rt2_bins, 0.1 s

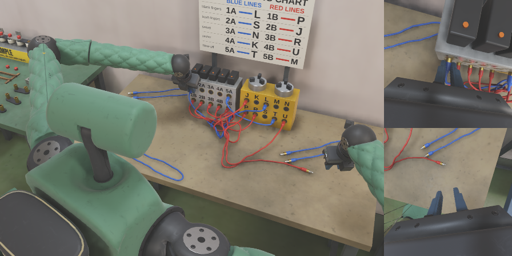R 678 -327 179, 32 27 -91, 64 -76 0, 27. L 814 367 118, 48 13 -87, 25 -97 0, 12. Base. Camera -256 -527 1076, 58 49 -65, 62 -78 -3

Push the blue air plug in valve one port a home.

0 128 128 128 128 128 128 192 129 128 128 128 128 128 254 128 128 128
